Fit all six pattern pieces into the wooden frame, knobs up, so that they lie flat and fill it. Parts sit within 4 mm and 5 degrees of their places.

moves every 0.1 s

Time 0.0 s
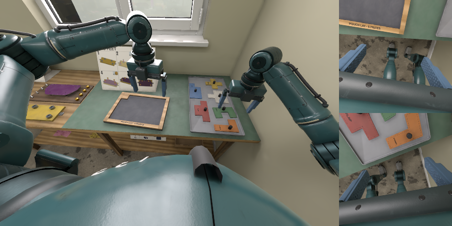C550 R570596333500600501597500477110e605572273 L479579340500600500597501477110e409534316 E514550

hold
B502502504
B508506514
B516513528
B524520542
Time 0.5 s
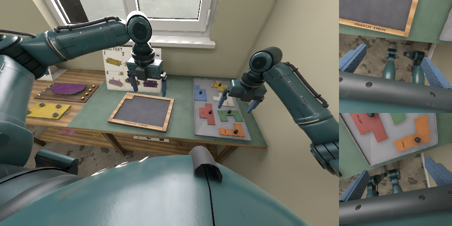C550 R570596334499600501597501477110e605572274 L479579340499600501597501477110e409534317 E514550

B530527554
B535532564
B538536571
B541538576
B542539578
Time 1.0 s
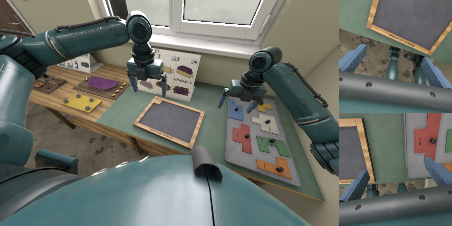C550 R570597333500600500597500477110e608572267 L479579340500600501597501477110e413534316 E514550

B541538577
B539536573
B536533567
B531528558
B525523547
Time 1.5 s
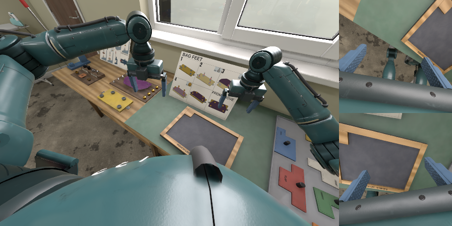C550 R571597333500600500597500477110e607572269 L479579340500600500597500477110e412534315 E514550

B518516534
B511509520
hold
hold
hold
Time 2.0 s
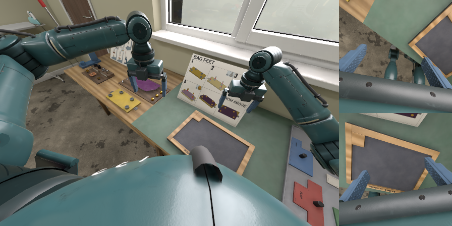C550 R570596333500600500597500477110e605572273 L479579340500600500597500477110e409534316 E514550

hold
hold
E495498
E474488
E442474
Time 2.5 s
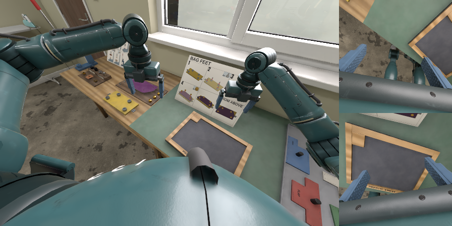C550 R568597335500600501598500479110e604572275 L477579339500600500598501479110e407534314 E512549

E411461
E396454
E401456
E427468
hold
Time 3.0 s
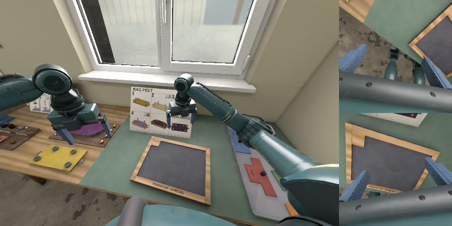C538 R513601352499600500597500526110e572576316 L430584315499600500597501525110e379539261 E486538

hold
hold
hold
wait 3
R501500500
R504501501500499500500
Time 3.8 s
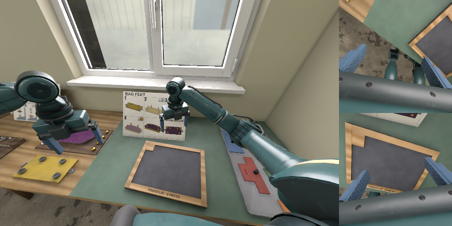C536 R505602353499600500595500532110e567577320 L424584310499600500595500531110e377539253 E482536

R510504503501498499500
R517506505501497498500e516496498
R525509505501495497500e523493497
R532510506501494497500e528490496
R538512506501493496500e533490493
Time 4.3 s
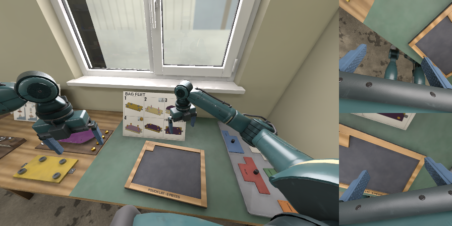C536 R517606356504600502592496539110e576575318 L424584311499600500595500531110e377539253 E482536

R544513505500493496500e537488490
R551515502499492495500e540486486
R556515499499491495500e543483482
R561515495498491495500e544480479
R564515491497491495500e544478475
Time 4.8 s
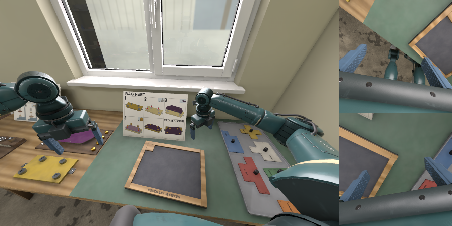C536 R546614355512599502584489553110e597567311 L424584310499600500595500531110e377539253 E482536

R566514486496492495500e542478471
R566513481495492496500e540479466
R564512476494493497500e537476464
R562511472494494498500e533476462
R558509469494495499500e529475462
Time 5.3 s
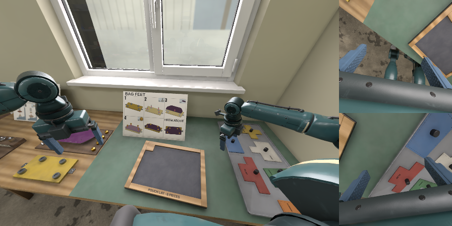C536 R576620346517598496576489564110e617555293 L424584310499600500595500531110e377539253 E482536

R553507466494496500500
R547505466495497501500
R541505466495498501500
R534503469496498502500
R528502472496499502500
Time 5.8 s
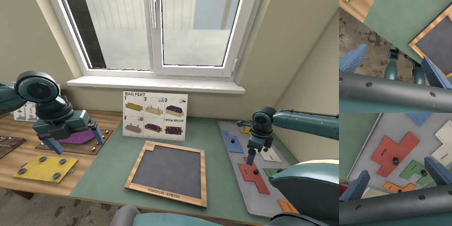C536 R599623329516598488573496569110e627544274 L424584310499600500595500531110e377539253 E482536

R521501476497499501500
R515501482498500501500e504493483
R510500488499500501500e503498487
R505500494e501500494
hold
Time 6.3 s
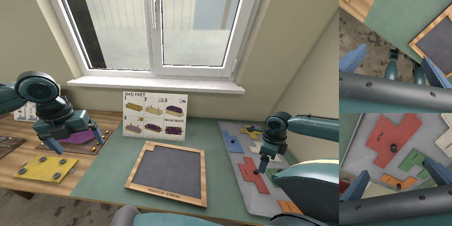C536 R607624320514598485572500569110e629540266 L424584311499600500595500531110e377539253 E482536

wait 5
R501500500
hold
hold
hold
R500505500500500500460
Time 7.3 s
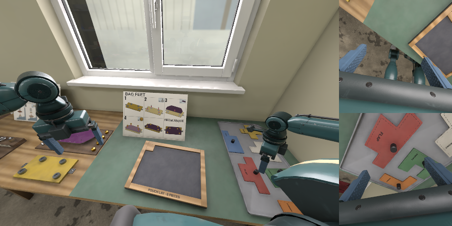C536 R607624320514598485572500569110e629540266 L424584310499600500595501531110e377539253 E482536

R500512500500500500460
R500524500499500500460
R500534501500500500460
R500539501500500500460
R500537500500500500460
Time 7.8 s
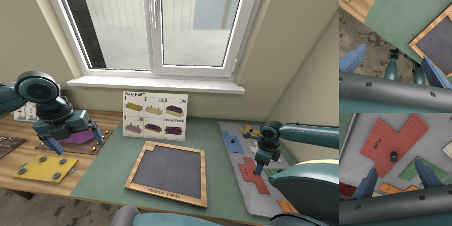C536 R607635320514598485572500569075e628543271 L424584310499600500595500531110e377539253 E482536

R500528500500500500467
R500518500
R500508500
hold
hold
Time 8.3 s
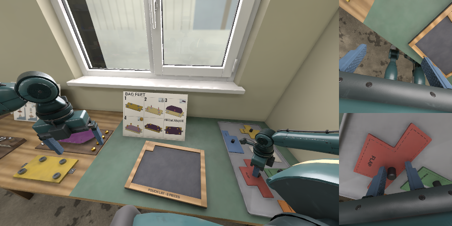C536 R607646320514598484572501569038e627546275 L424584311499600500595500531110e377539253 E482536

hold
R500495500
R500489500
R500482499
R499479497
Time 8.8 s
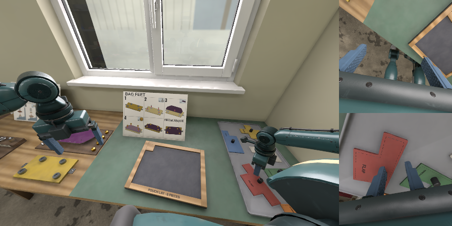C536 R607641320514598485572500569037e627545273 L424584310499600500595501531110e377539253 E482536

R500482494
R500488493
R500495494
R500498496
hold
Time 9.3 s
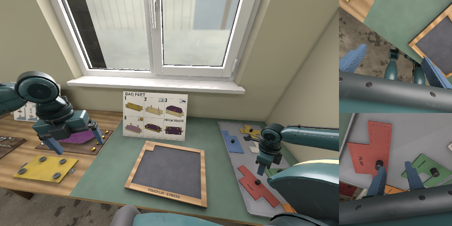C536 R607636317514598485572500569037e628542269 L424584310499600500595501531110e377539253 E482536

hold
hold
R497501496
R494500491
R489500483501499500500
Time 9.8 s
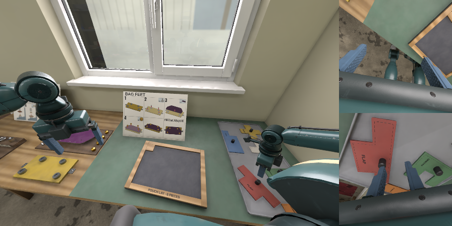C536 R606636315514598485572500569037e628541268 L424584310499600500595501531110e377539253 E482536

R486500479
R488500482
R492500489
R497500495
hold
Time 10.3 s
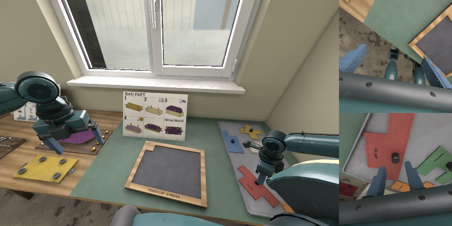C536 R601636308514598486572500570037e629539266 L424584310499600500595501531110e377539253 E482536

hold
hold
R501504500
R501509500
R502517500499501500500
R501523500
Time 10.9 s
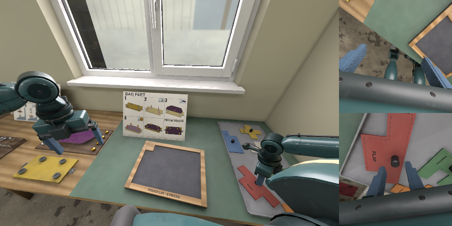C536 R602641308514598485572500569037e629540267 L424584311499600500595500531110e377539253 E482536

R501520500
R500512500
R500505499
R500502500
hold
hold
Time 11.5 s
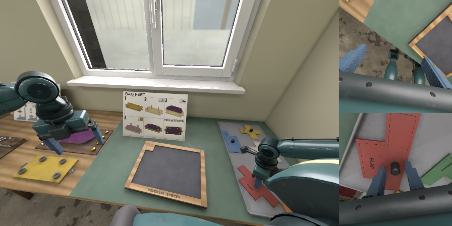C536 R602646308514598485572500569037e628543271 L424584310499600500595501531110e377539253 E482536

R500500500500500501462
hold
R500500500500500500500
hold
hold
